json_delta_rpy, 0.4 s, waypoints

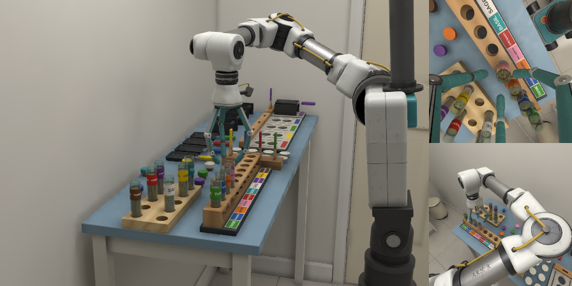R 440 -58 994, 0 0 -100, -44 90 0, 48, tips 0 -31 199, 26 15 199, -26 15 199. Base. Camera 96 1334 1467, 25 -92 -29, -97 -26 0

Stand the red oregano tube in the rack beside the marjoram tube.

{"arm": {"position": {"x": 153.2, "y": 47.2, "z": 14.2}, "rotation": {"roll": -0.1, "pitch": 0.2, "yaw": 1.8}, "grip": 0.28, "thumb": {"thumb_x": 0.0, "thumb_y": -0.4, "thumb_z": 0.0}, "index": {"index_x": 0.6, "index_y": 0.2, "index_z": -0.1}, "middle": {"middle_x": -0.6, "middle_y": 0.2, "middle_z": -0.1}}, "base": {"forward": 0.0, "left": -0.1, "turn_left": 0.0}}
